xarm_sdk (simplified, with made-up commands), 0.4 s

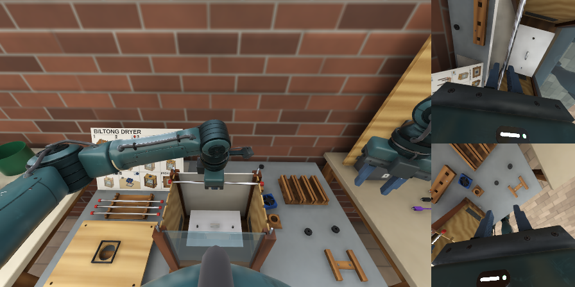R 375 -389 359, 0 0 -100, -48 -88 0, 44. L 438 3 286, 20 0 -98, -98 2 -20, 18. Base. Head 0 40. Camera 114 0 711, 77 0 -64, 0 -100 0
right.set_servo_cartesian([374.5, -389.1, 358.8, 180.0, 0.1, -28.9])
right.set_gripper_position(339)
left.set_servo_cartesian([437.8, 3.2, 285.9, -168.3, 0.3, -91.0])
left.set_gripper_position(137)
base.move(0.0, 0.0, 0.0)
head.move(0.0, 40.0)

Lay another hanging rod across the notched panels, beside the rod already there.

right.set_servo_cartesian([374.8, -388.9, 359.0, 180.0, 0.1, -28.9])
left.set_servo_cartesian([439.9, 13.7, 350.7, -168.3, 0.3, -91.0])
base.move(-0.2, -0.1, 0.0)
head.move(0.1, 40.0)
